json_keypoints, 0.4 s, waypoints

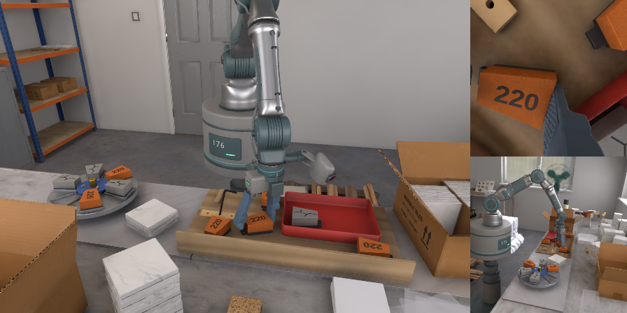R 490 334 831, 0 0 -100, -76 65 0, 76. Base. Camera 1157 610 1353, -79 -44 -42, -49 87 -1
{"arm": {"points": [489.8, 334.0, 951.3, 526.5, 303.0, 831.3, 453.3, 365.3, 831.4]}, "base": [0.0, 0.0, 0.000]}

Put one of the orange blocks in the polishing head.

{"arm": {"points": [489.1, 333.2, 952.0, 511.4, 316.1, 832.0, 468.4, 352.0, 832.0]}, "base": [0.1, 0.0, 0.000]}
